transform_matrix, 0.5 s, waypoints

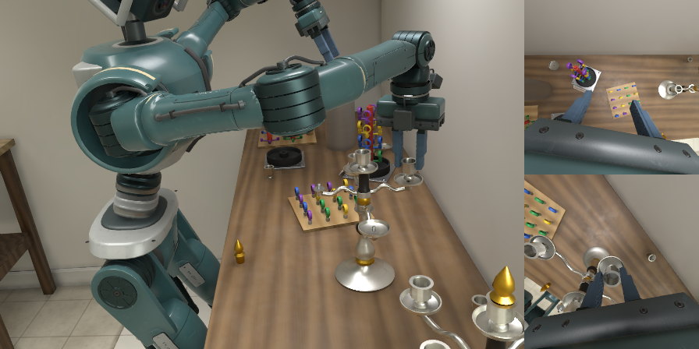R 540 -138 1056, 1 0 -100, 87 -49 1, 29. L 436 262 1185, 41 -10 -91, -25 -97 0, 68. Base. Camera 333 -993 1439, -8 91 -41, 99 4 -10
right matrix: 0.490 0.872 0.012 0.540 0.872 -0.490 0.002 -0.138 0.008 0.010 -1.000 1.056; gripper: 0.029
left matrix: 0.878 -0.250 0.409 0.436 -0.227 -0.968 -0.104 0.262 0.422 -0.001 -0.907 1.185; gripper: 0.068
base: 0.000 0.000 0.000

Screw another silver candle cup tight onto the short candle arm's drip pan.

right matrix: 0.490 0.872 0.010 0.538 0.872 -0.490 0.002 -0.137 0.007 0.007 -1.000 1.054; gripper: 0.000
left matrix: 0.875 -0.257 0.411 0.437 -0.234 -0.966 -0.106 0.261 0.425 -0.004 -0.905 1.185
